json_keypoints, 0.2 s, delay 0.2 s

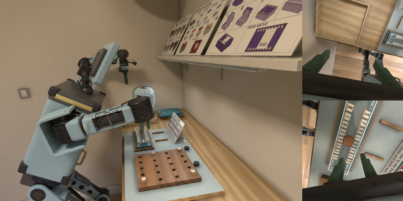R 434 -7 116, -1 0 -100, 85 53 -1, 40. L 358 394 352, 0 0 -100, 0 -100 0, 110. Base. Camera 326 -1093 554, 14 96 -24, 98 -16 -8
{"right": {"points": [435.2, -7.1, 235.9, 409.2, -23.0, 116.0, 459.6, 8.7, 115.7]}, "left": {"points": [357.9, 394.3, 471.6, 358.0, 329.2, 351.7, 358.0, 459.2, 351.5]}, "base": [0.0, 0.0, 0.000]}

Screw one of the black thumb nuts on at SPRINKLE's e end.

{"right": {"points": [487.6, -93.4, 236.3, 466.5, -115.1, 116.4, 506.9, -71.5, 116.2]}, "left": {"points": [357.9, 394.1, 471.9, 357.9, 329.0, 351.9, 357.9, 459.0, 351.8]}, "base": [0.0, -0.1, 0.000]}
